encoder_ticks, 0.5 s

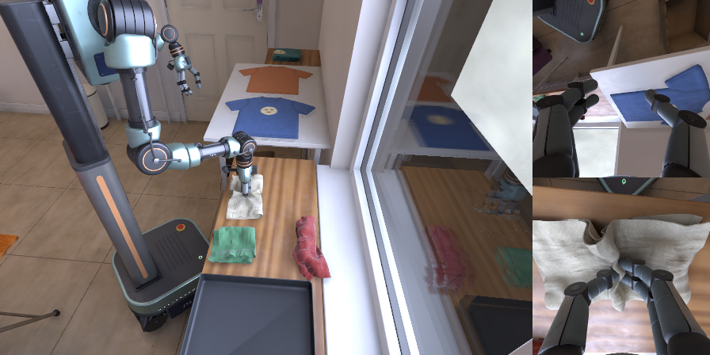R joints -14 9 93 10 -78 -55, 329 -288 18, 1 2 -100, 56 83 2, 0, tips 0 -9 145, 12 5 146, -12 5 147. L joints -8 23 124 44 -99 -131, 388 218 242, 14 -37 -92, 87 49 -7, 65, tips 0 42 145, 12 -40 146, -12 -40 146. Torso joints 826. Base. Camera -118 -1016 846, 45 60 -66, 81 -59 1
1884,2155,3111,2165,1159,1419,0,0,-9,145,12,5,146,-12,5,147,1959,2307,3454,2549,921,559,65,0,42,145,12,-40,146,-12,-40,146,826,0,0,2048

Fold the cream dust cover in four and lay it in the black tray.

1876,2162,3143,2169,1134,1426,0,0,14,132,12,-13,137,-12,-16,137,1959,2307,3455,2549,921,560,65,0,42,145,12,-40,146,-12,-40,146,826,0,0,2048
